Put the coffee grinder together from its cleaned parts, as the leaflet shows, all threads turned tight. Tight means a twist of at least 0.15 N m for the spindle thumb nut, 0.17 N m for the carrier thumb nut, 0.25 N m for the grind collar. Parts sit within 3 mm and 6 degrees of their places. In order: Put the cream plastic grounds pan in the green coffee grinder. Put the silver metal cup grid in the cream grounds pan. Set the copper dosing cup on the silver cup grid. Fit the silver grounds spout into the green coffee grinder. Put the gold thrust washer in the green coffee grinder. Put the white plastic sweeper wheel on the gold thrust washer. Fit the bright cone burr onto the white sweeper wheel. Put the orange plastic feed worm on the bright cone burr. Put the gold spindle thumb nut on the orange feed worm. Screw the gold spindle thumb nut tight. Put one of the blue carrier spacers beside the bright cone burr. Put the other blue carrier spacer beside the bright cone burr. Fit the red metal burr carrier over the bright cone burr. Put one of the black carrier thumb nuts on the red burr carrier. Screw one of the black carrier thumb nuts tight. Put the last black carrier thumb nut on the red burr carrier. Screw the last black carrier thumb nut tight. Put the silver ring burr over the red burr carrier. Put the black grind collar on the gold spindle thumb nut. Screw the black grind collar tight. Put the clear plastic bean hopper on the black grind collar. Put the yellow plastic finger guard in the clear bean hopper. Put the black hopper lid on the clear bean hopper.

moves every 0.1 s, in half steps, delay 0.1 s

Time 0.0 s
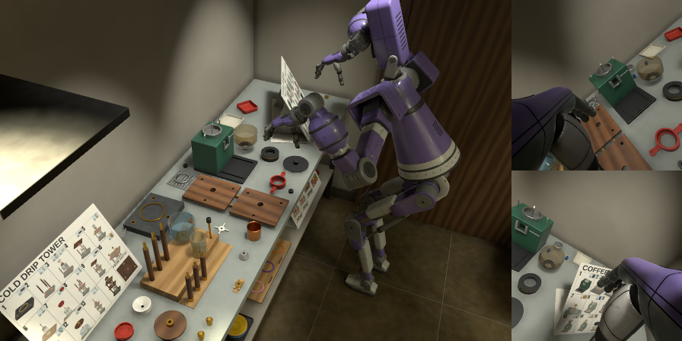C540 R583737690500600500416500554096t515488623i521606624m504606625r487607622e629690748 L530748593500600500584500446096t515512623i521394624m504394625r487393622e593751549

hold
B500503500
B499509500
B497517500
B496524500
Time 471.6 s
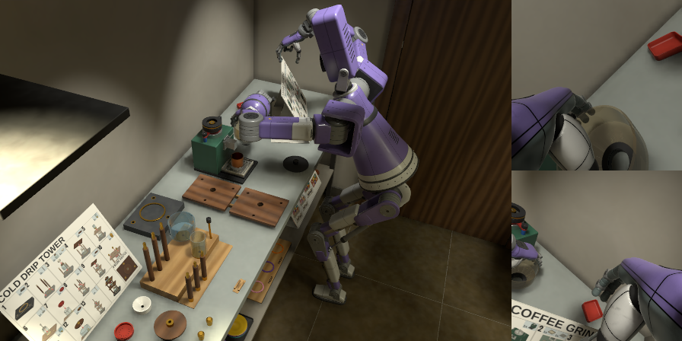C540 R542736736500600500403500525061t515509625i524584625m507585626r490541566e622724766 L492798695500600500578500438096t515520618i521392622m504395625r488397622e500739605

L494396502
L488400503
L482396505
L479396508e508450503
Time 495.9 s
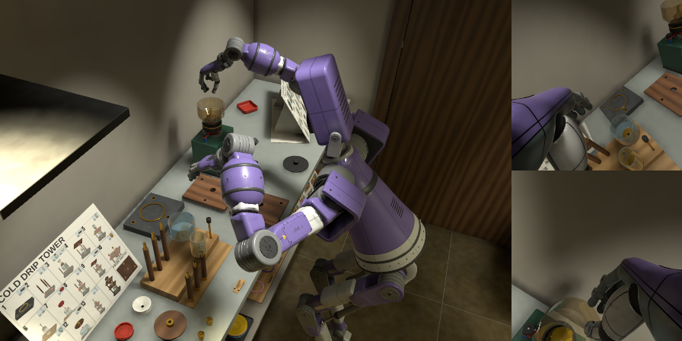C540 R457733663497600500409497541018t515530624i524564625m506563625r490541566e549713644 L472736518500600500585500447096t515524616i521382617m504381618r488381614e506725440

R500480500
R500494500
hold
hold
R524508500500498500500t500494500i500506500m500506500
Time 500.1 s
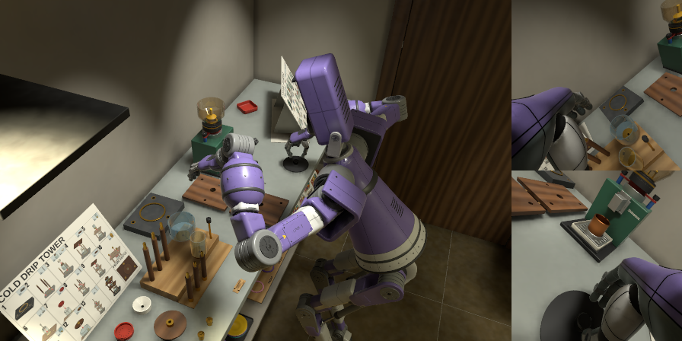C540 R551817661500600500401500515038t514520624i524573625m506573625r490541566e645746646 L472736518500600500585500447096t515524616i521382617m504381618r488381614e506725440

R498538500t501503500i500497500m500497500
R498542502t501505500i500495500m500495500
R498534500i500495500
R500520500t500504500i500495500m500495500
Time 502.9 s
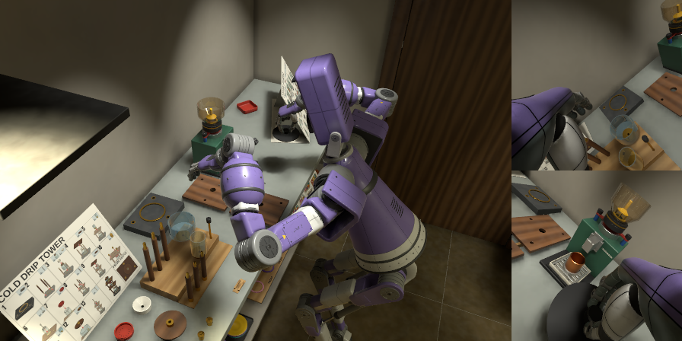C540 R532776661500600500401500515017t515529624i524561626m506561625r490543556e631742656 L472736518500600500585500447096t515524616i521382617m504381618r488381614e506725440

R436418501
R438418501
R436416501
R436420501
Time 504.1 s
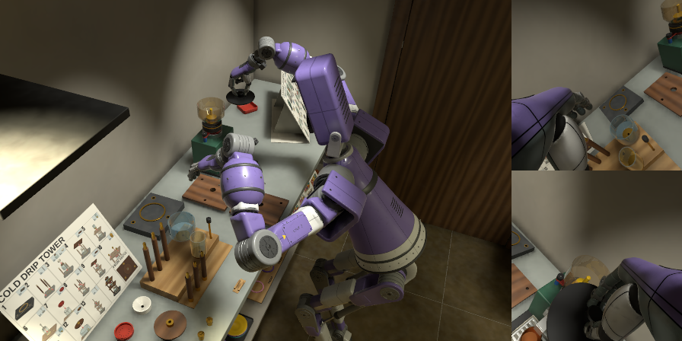C540 R482737663501600500401501515017t515529624i524561626m506561625r490543556e574719659 L472736518500600500585500447096t515524616i521382617m504381618r488381614e506725440

R394492503
R398496504
R414510503
R434524503
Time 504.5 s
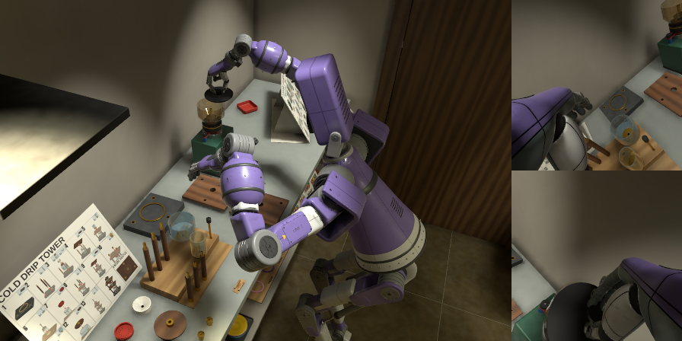C540 R461737663501600499401501515017t515529624i524561626m506561625r490543556e552716648 L472736518500600500585500447096t515524616i521382617m504381618r488381614e506725440

R464534505
R490538503
R500526502
hold
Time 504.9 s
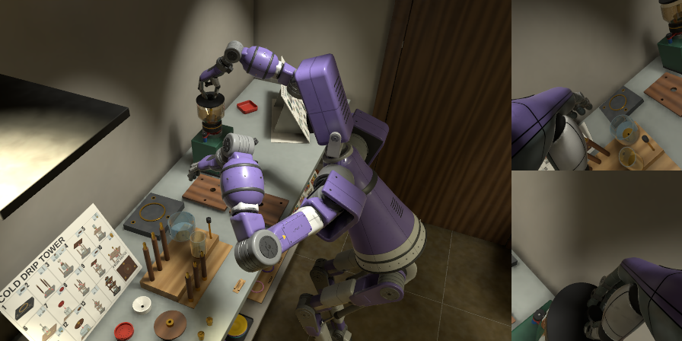C540 R456743663500600500401500515017t515529624i524561626m506561625r490543556e549719646 L472736518500600500585500447096t515524616i521382617m504381618r488381614e506725440

hold
R500500500
hold
R500508500e506496501
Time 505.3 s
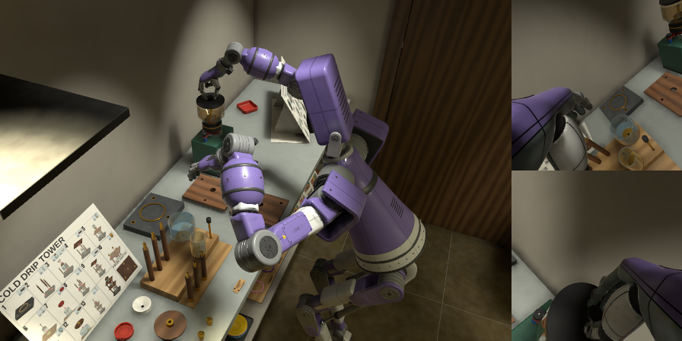C540 R456743663500600500401500515017t515529624i524561626m506561625r490543556e549719647 L472736518500600500585500447096t515524616i521382617m504381618r488381614e506725440

R500514500
R500516500
R500516500
R500510500
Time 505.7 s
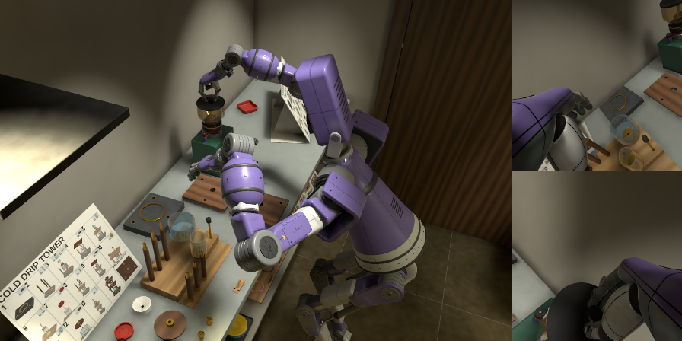C540 R456747663500600500401500515017t515529624i524561626m506561625r490543556e550720648 L472736518500600500585500447096t515524616i521382617m504381618r488381614e506725440

hold
hold
Rt501510497i499494498m500496499
Rt499500500i500499500m500499500
Rt500499500i500501500m500501500
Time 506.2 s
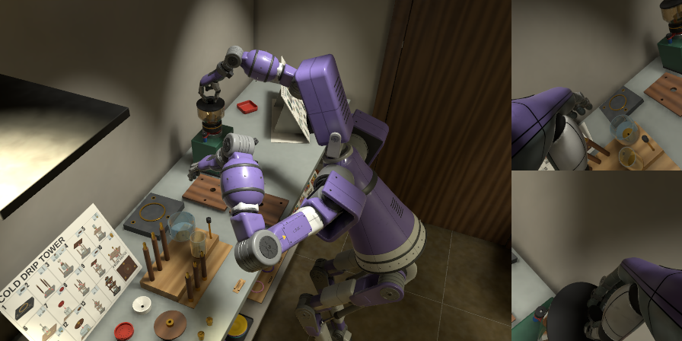C540 R456747663500600500401500515017t515529624i524561626m506561625r490543556e550720648 L472736518500600500585500447096t515524616i521382617m504381618r488381614e506725440

Rt500499500i500502500m500502500
Rt500499500i500503500m500503500
Rt500498500i500503500m500503500
Rt500496500i500504500m500504500
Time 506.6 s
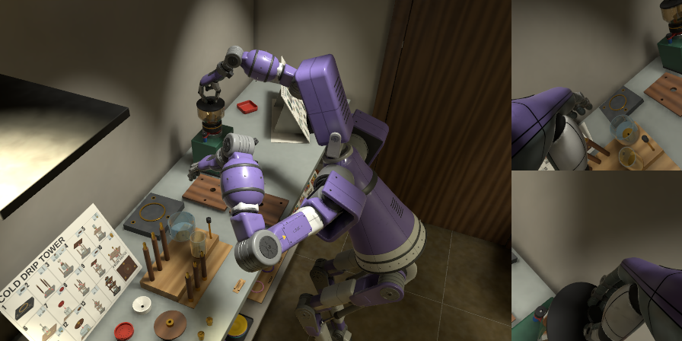C540 R456747663500600500401500515024t515526624i524565626m506565625r490543556e550720648 L472736518500600500585500447096t515524616i521382617m504381618r488381614e506725440

Rt500497500r500500501
Rt501500500i500504500m500503500r500499505
Rt500501500i500502500r500498507
R500494500r500497507
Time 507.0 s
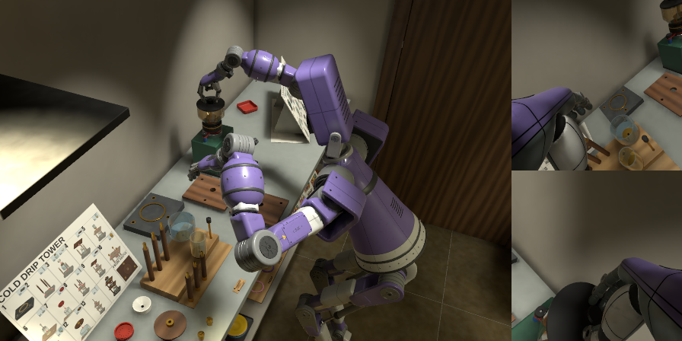C540 R456747663500600500401500515029t515525624i524569626m506568625r490542560e550720648 L472736518500600500585500447096t515524616i521382617m504381618r488381614e506725440

R500478500r500499505
R500464500r500500504
R500456498
R500458498
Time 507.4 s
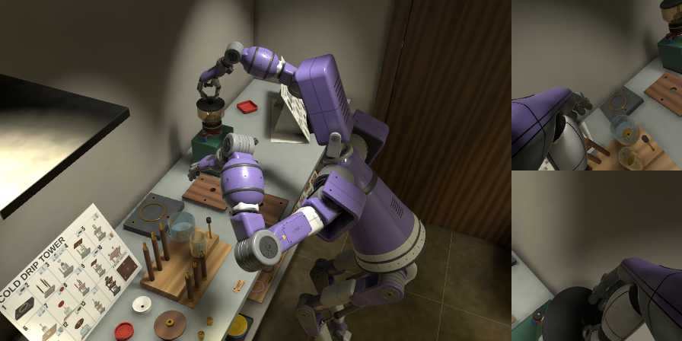C540 R456740663500600500401500515029t515525624i524569626m506568625r490540566e548717645 L472736518500600500585500447096t515524616i521382617m504381618r488381614e506725440

R500468500
R500480500
hold
R500498500
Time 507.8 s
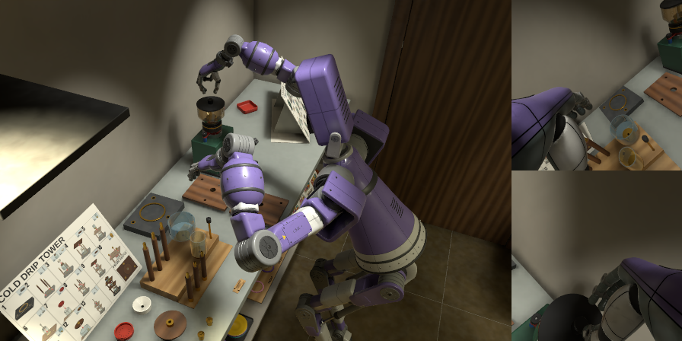C540 R456736663500600500401500515029t515525624i524569626m506568625r490541566e547715643 L472736518500600500585500447096t515524616i521382617m504381618r488381614e506725440

hold
hold
R519494490t500495500i500505499m500506500
R543488480500502500500t500490500i500510499m500511500
R566482472500504500500t500485500i500515500m500516500
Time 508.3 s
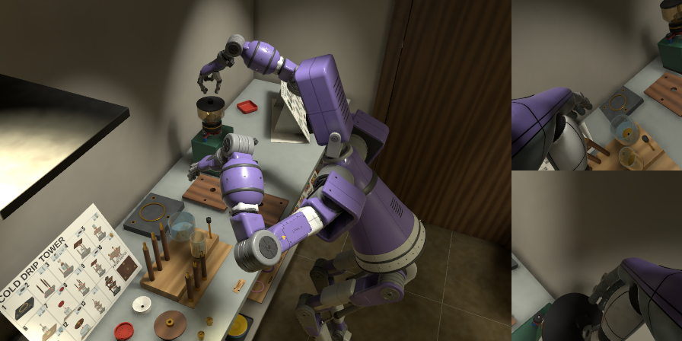C540 R461734661500600501401500516037t515521624i524573625m506573625r490541566e552715647 L472736518500600500585500447096t515524616i521382617m504381618r488381614e506725440

R579480465498504500500t500482500i500517500m500517500e584496547
R587478463498504500500i500513500e586494541
R589478460m500507500e579494532
R587478461498504498500
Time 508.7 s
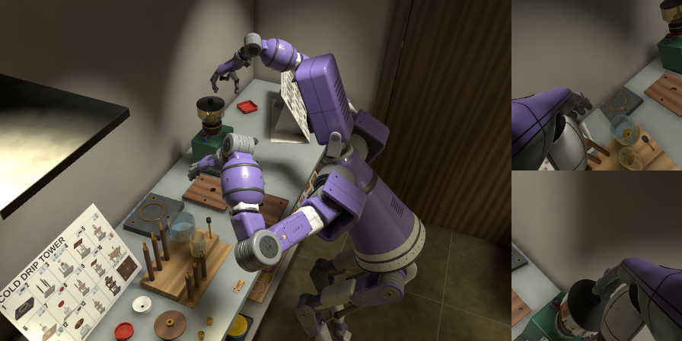C540 R481729652499600501402499519072t515503624i524590625m506590625r490541566e570714656 L472736518500600500585500447096t515524616i521382617m504381618r488381614e506725440

R587476461
R589476459498502498500
R589476459500504498500e549512514
R587476461500504498500e545510510
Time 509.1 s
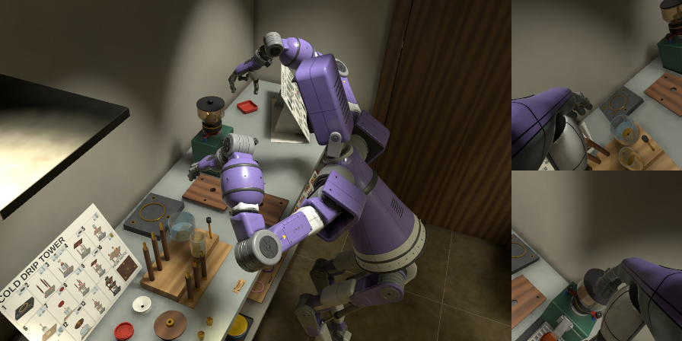C540 R500724643499600501402499522073t515503624i524591625m506591625r490541566e583715660 L472736518500600500585500447096t515524616i521382617m504381618r488381614e506725440

R585478463498504498500e541506507
R581478463e535506505
R573482466498502498500
R556486475
